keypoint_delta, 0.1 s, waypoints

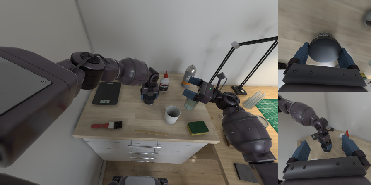R 248 395 407, -85 -6 52, 52 1 86, 94. L 65 566 488, 0 100 1, 100 0 4, 83. Camera 618, 0 74 68, 100 0 0

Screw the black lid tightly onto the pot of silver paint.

R465510505501500500500500500 L510430490488500520513500480
